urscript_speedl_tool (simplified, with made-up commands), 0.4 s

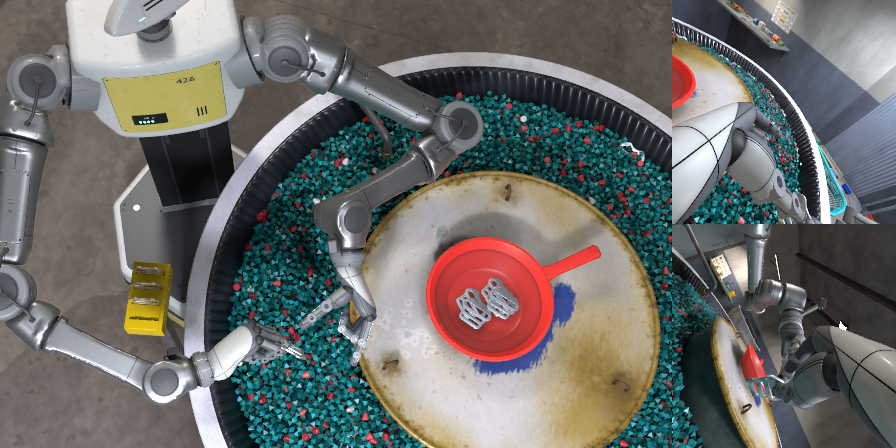R -23 1601 380, 80 60 -1, 47 -61 63, 0, tips 18 44 134, 20 58 135, 7 48 69, -11 45 61. L 68 1567 388, -55 44 -70, -83 -19 53, 69, tips 9 7 134, 16 -108 135, 6 -47 79, -11 -43 70. Base. Camera 1885, 5 93 37, 100 -5 0

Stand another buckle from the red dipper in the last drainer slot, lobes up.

right: speedl(in_tool([0.161, -0.067, -0.133, 0.17, -0.01, -0.68]), a=5)
right: rq_move(255)
right: set_thumb([0.000, 0.000, 0.000])
right: set_index([0.000, 0.000, 0.000])
right: set_middle([0.000, 0.000, 0.000])
right: set_ring([0.000, 0.000, 0.000])
left: speedl(in_tool([0.025, 0.005, -0.112, 0.00, 0.00, 0.00]), a=5)
left: rq_move(84)
left: set_thumb([0.000, 0.000, 0.000])
left: set_index([0.000, 0.000, 0.000])
left: set_middle([0.000, 0.000, 0.002])
left: set_ring([0.000, 0.000, 0.003])
set_base([0.000, 0.000, 0.000])
